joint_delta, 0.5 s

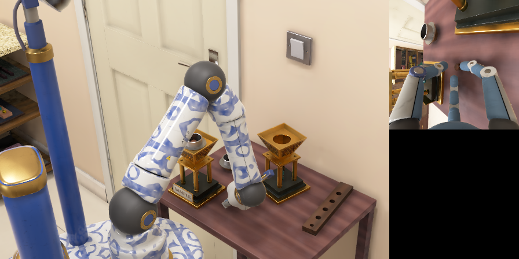R joints -23 40 -22 135 104 62 14, 420 204 30, 20 75 -63, -17 -61 -78, 28, tips 0 -22 147, 19 11 147, -19 11 147. Torso joints 498. Camera -175 -1080 1171, 29 79 -54, 92 -38 -5

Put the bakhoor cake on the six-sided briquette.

R492519515488528495493488t500506500i495497500m505497500
